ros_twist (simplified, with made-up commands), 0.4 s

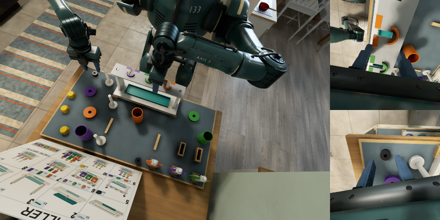R 347 -303 819, 0 0 -100, -25 97 0, 44. L 378 14 924, 0 0 -100, 100 -2 0, 55. Base. Camera 702 63 1416, -41 2 -91, -28 95 14

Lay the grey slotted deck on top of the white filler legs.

right_twist: {linear: {x: 0.000, y: 0.000, z: 0.000}, angular: {x: 0.00, y: 0.00, z: 0.00}}
right_gripper: {position: 0.044}
left_twist: {linear: {x: 0.000, y: 0.000, z: -0.027}, angular: {x: 0.00, y: 0.00, z: 0.00}}
left_gripper: {position: 0.045}
cmd_vel: {linear: {x: 0.000, y: 0.000}, angular: {z: 0.000}}
